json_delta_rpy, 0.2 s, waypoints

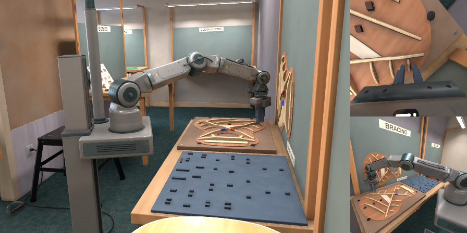R 741 171 51, 0 0 -100, 89 45 0, 20. Base. Camera 134 -1399 482, 10 97 -24, 99 -11 -3

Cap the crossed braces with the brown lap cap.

{"arm": {"position": {"x": -12.2, "y": -8.3, "z": 28.8}, "rotation": {"roll": 0.0, "pitch": 0.0, "yaw": -1.5}}}
